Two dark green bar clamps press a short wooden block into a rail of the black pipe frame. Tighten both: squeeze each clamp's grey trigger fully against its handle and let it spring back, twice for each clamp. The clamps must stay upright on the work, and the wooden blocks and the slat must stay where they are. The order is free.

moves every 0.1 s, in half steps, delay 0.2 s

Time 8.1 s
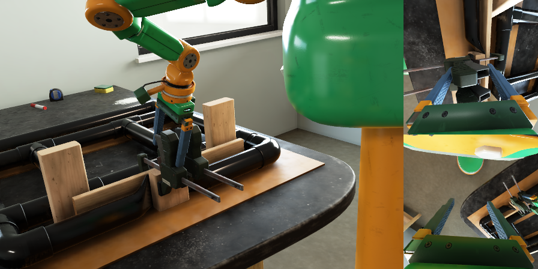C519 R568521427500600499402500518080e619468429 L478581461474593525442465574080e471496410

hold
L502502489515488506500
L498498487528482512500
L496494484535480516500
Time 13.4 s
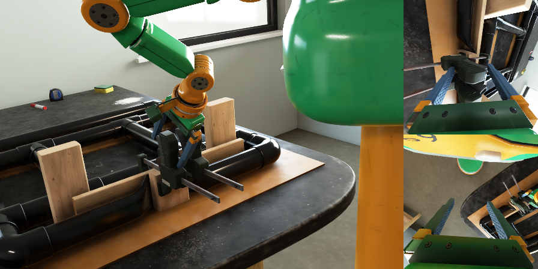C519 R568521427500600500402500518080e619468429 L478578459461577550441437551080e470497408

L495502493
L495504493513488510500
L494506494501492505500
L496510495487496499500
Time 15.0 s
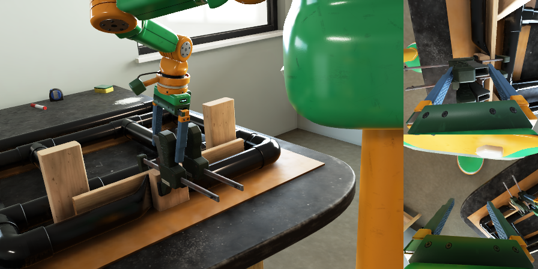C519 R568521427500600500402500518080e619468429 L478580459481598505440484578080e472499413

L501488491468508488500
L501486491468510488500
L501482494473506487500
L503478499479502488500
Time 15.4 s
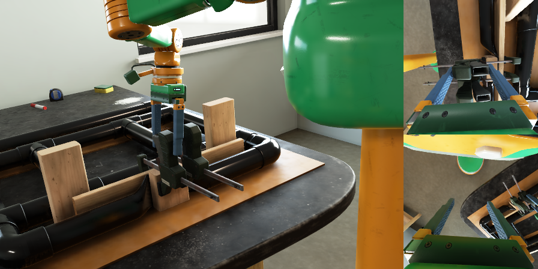C519 R568521427500600500402500518080e619468429 L478578457490598481443509581080e476503420

L502474501483502490500
L502470504484502491500
L498454515490502494500
L500440528497500498500
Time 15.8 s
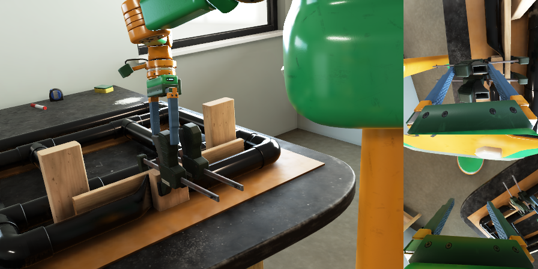C519 R568521427500600500402500518080e619468429 L478573457499593464447530579080e483505430

L521450535502498497500
L548472537506496494500
L562494536507496492500
L560506532508496491500
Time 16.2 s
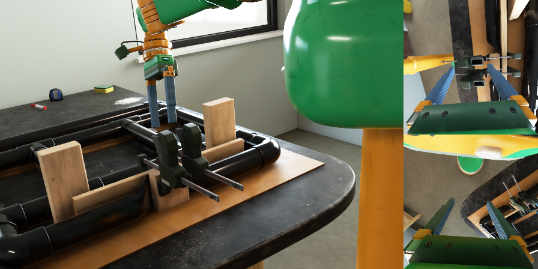C519 R568521427500600500402500518080e619468429 L479564463502592461448534578080e488502436

L537508519504496493500
L516504505
hold
L501498494
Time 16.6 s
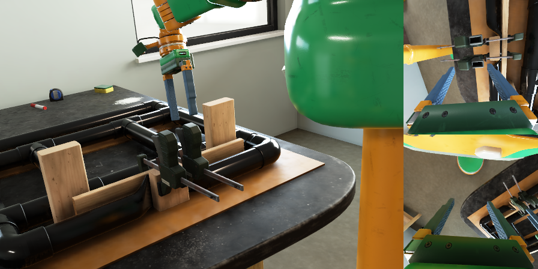C519 R568521427500600500402500518080e619468429 L490564470509593465447534578080e495502441

hold
hold
hold
hold
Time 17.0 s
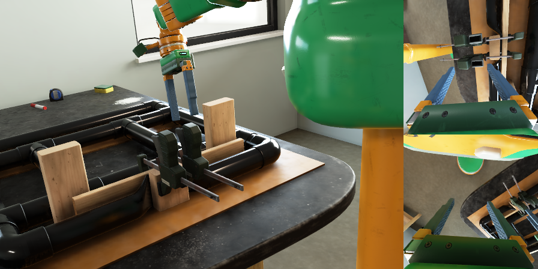C519 R568521427500600500402500518080e618468429 L490564470509593465447534578080e495502441

L503522490501498503500
L505542484499494502500
L509538477
L512524475
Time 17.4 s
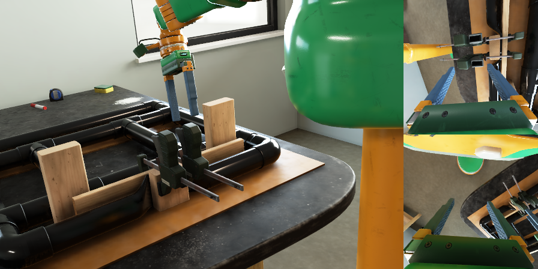C519 R568521427500600500402500518080e619468429 L490566470509593465447534578080e495503440

L510520478
L507522483503500502500
L504524489511500509500
L502524492520500514500
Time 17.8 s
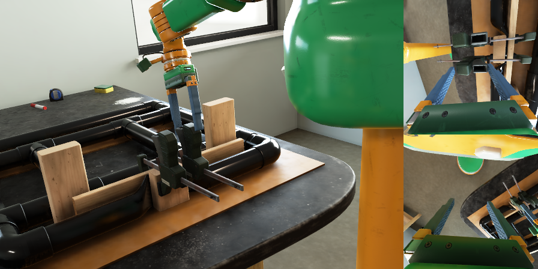C519 R568521427500600500402500518080e619468429 L491572466509593465445534576080e492507437

L502520497525498517500
L504516498527494518500
L504514498528492516500
L504514498528494516500
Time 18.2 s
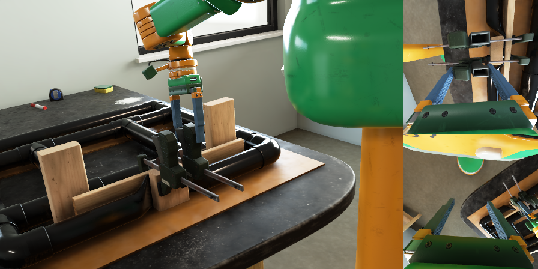C519 R568521427500600500402500518080e619468429 L491578466500597477442519579080e484509429

L504516498528494516500
L503518499528494516500
L500518500528496516500
L500518500528498516500
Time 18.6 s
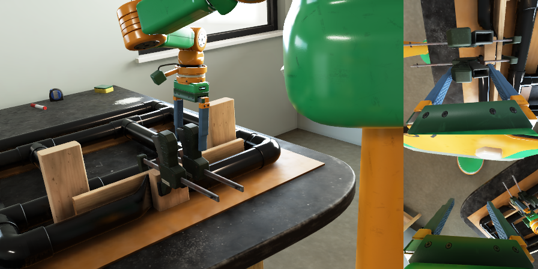C519 R568521427500600500402500518080e619468429 L491580467488599497438495579080e479507423

L498516499529500517500
L500512500528500516500
L502508497517498510500
hold
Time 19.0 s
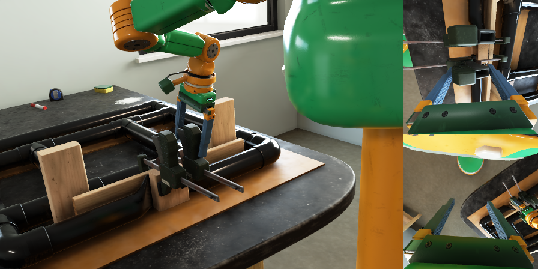C519 R568521427500600500402500518080e619468429 L490581469476595518440471574080e476507419

hold
L503506495503498502500
L501506494505496503500
L501504491515490506500
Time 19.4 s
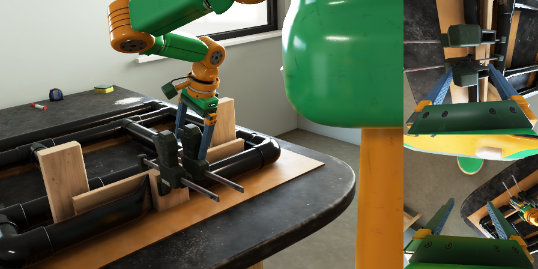C519 R568521427500600500402500518080e619468429 L490582469473593524441465573080e476507418

L499500490523484511500
L498496487530482513500
L496494486533482515500
L498494487534484517500
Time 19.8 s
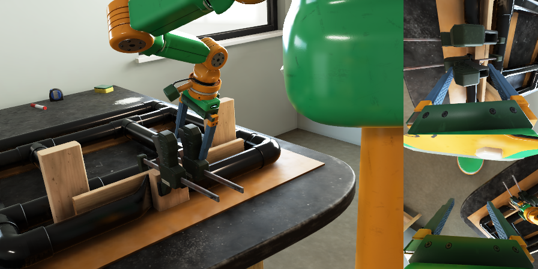C519 R568521428500600499402500518080e619468429 L490581469471592528439460568080e475507417

L498494487536486518500
L500492488539486520500
L500492488537486519500
L501496491526488515500
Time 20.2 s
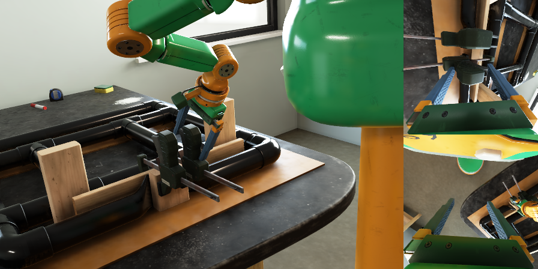C519 R568521427500600500402500518080e619468429 L490579468463583542439444556080e475508415

L499500495516490512500
hold
hold
L498508496499496502500
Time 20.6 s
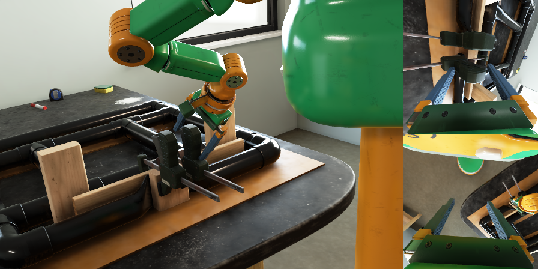C519 R568521427500600500402500518080e619468429 L490578467457575550441434547080e476511414

L497510498484500495500
L498514499476502493500
L500516500473504491500
L502520501470508487500
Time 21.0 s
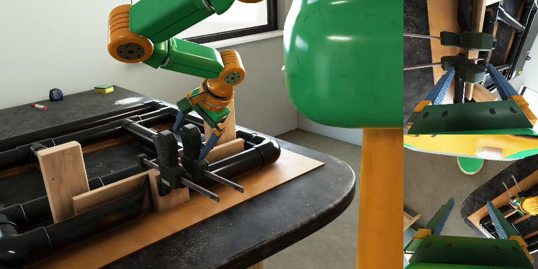C519 R569521427500600500402500518080e619468429 L490578467459579546439439551080e475509415

L504518505469512486500
L507514504469514486500
L510508503470512485500
L511502497471508483500
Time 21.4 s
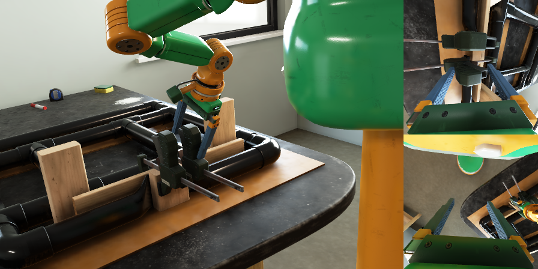C519 R568521427500600500402500518080e618468429 L489580468467589531439455565080e475507416

L509496492471504483500e509494521
L507492488471502483500
L506490490471502483500
L505490491471504483500
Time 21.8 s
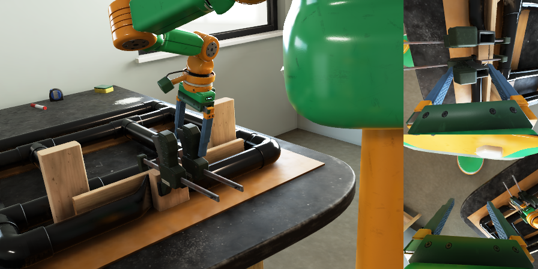C519 R568521427500600500402500518080e619468429 L490580468480597512439478576080e477506420

L502488492471506483500
L502488492471506483500
L505488491472506484500
L506492494483504490500
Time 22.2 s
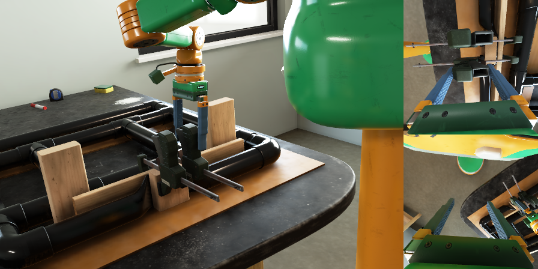C519 R568521427500600500402500518080e619468429 L491578466494599488440507580080e481507426

L505496496497502498500
L503504499511498509500
L502512501523494516500
L502516501529492517500
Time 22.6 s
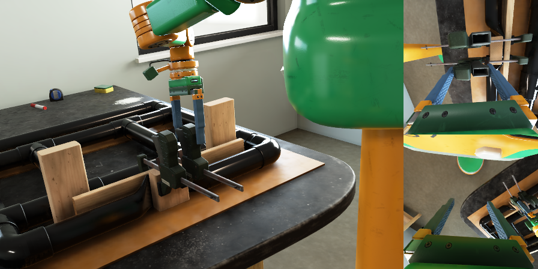C519 R568521427500600500402500518080e619468429 L491578466500597478442518580080e484508429

L502516501531494518500
L503514499531496518500
L500516500531498518500
L499514502531498518500
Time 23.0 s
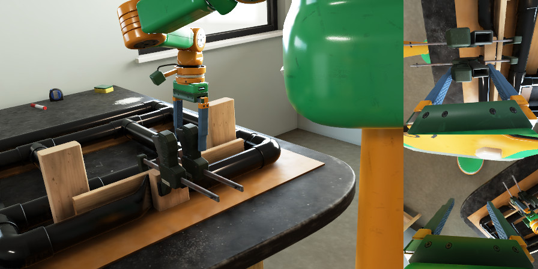C519 R568521427500600500402500518080e619468429 L491580467486599500438492578080e478507422

L497512501533498519500
L498508499534494517500
L499502495532488516500
L497498489533482515500
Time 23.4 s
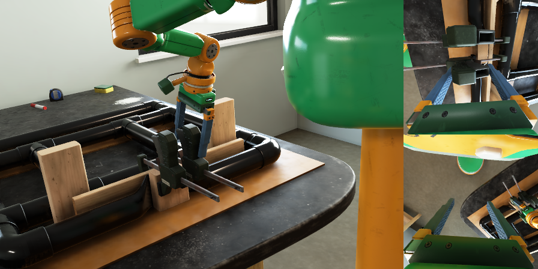C519 R568521427500600499402500518080e619468429 L490582469475595521440468574080e476506418

L495494485538478518500
L494490483544478523500
L496490484546480524500
L497490485548482525500
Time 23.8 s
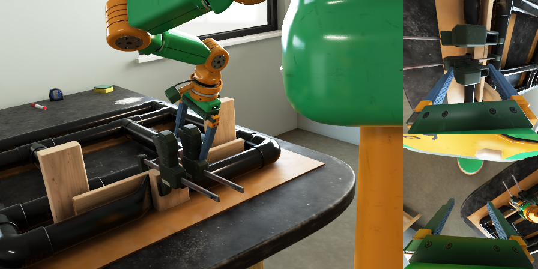C519 R568521428500600499402500518080e619468429 L490581469470590532438456565080e475506416

L496490486546482524500
L497494489536484521500
L496498491
hold
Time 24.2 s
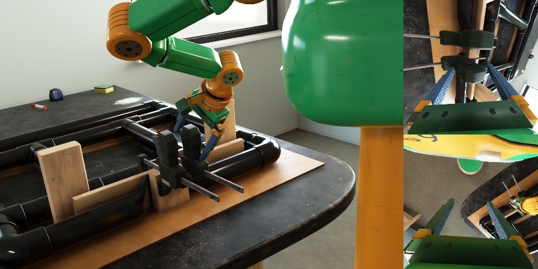C519 R568521427500600500402500518080e619468429 L491578467459577550441436550080e475509415

hold
L496506495501492505500
L495510497487496499500
L496512495480498495500
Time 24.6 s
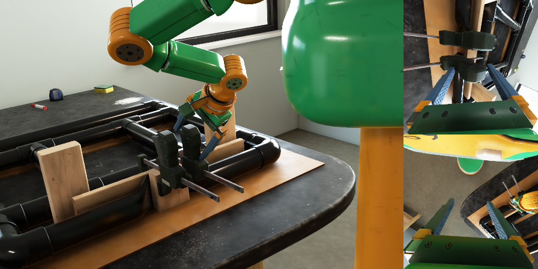C519 R568521427500600500402500518080e619468429 L490578467457574552441433546080e476511414

L498516496475502492500
L501520498471506490500
L502522501468510488500
L505522503469512486500
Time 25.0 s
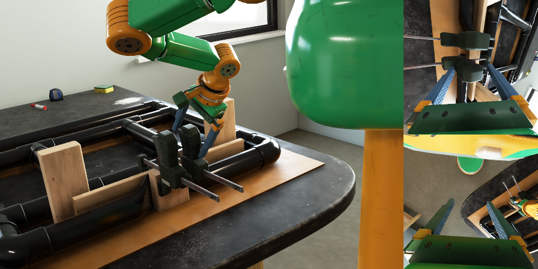C519 R569521426500600500402500518080e619468429 L490577467462583541439444556080e475507415

L509514505470512485500
L510504499468508484500
L512496491469504482500
L510492487469502482500
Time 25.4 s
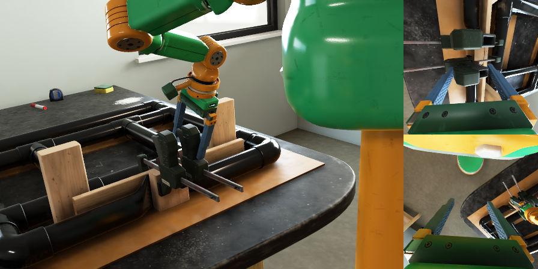C519 R568521427500600500402500518080e619468429 L489581468473593524440464571080e476506418

L506490490469504482500
L505490491469504482500
L505490491471504483500
L503488490471506483500
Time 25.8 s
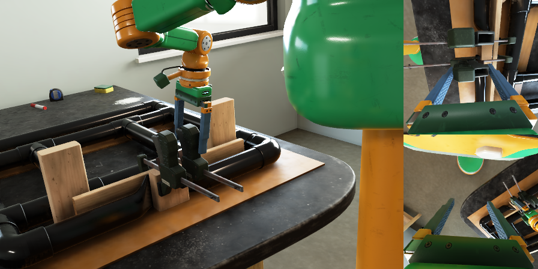C519 R568521427500600500402500518080e619468429 L491580467486599502439490578080e478506422

L503486490471506483500
L503482495474504485500
L503476499480502486500
L502474501482502487500
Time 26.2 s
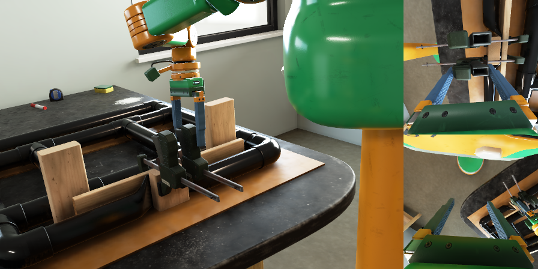C519 R568521427500600500402500518080e619468429 L491578466499598480442516580080e483508428

L501470503485500489500
L497452512490500494500
L493436524
L499434513505500503500
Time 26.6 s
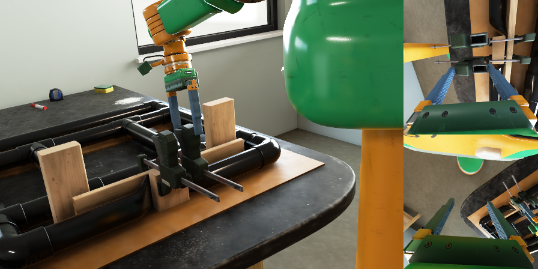C519 R568521427500600500402500518080e619468429 L491573466508594466444532577080e490507436

L507438495509500508500
L511442481513502510500
L520442470515500511500e448482454
L529446459518500513500e451480453
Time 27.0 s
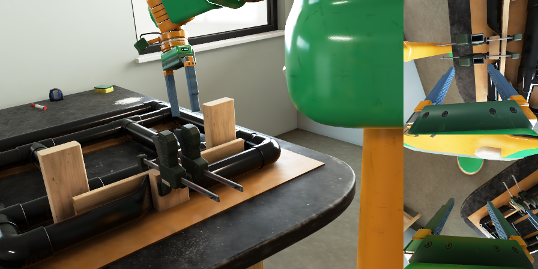C519 R569521427500600500402500518080e619468429 L491560470507595468444530577080e490502437

L530458457516500512500e461480456
L525472466515500511500
L516484481
L507494492
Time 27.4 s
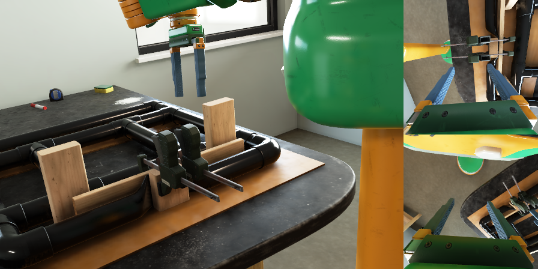C519 R568521427500600500402500518080e619468429 L495549463497598481442514580080e479498427

L502500497498500499500
hold
hold
hold
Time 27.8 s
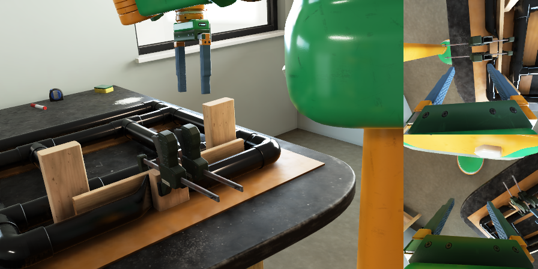C519 R568521427500600500402500518080e618468429 L496547461495599484442510581080e478497425

hold
L505498496
L506498494
hold
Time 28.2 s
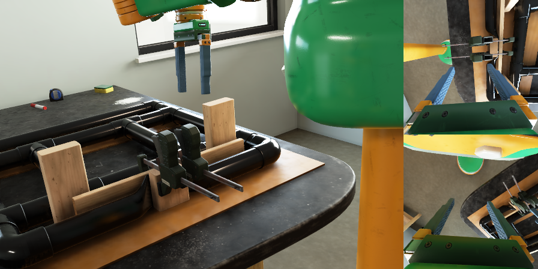C519 R568521427500600500402500518080e619468429 L496547461495599484442510581080e478497425

hold
hold
hold
hold
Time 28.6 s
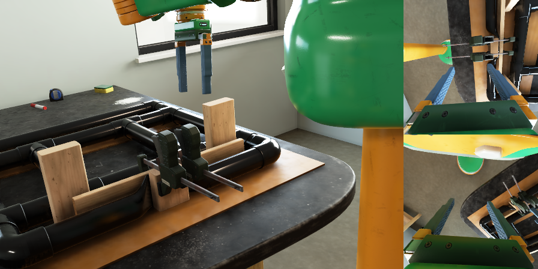C519 R568521427500600500402500518080e619468429 L497547461495599484442510581080e477497425

hold
hold
hold
hold
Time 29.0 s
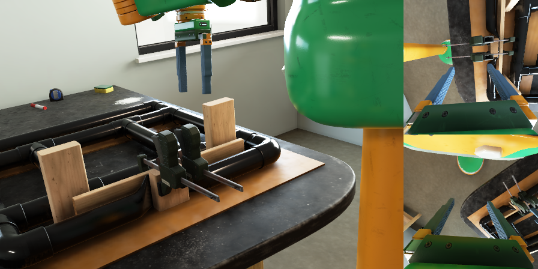C519 R568521427500600500402500518080e619468429 L497547461495599484442510581080e478497425

hold
hold
hold
hold
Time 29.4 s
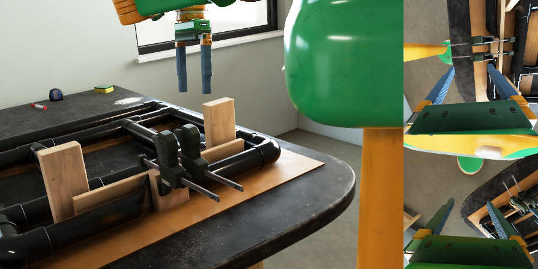C519 R568521427500600500402500518080e619468429 L497547461495599484442510581080e478497425

done
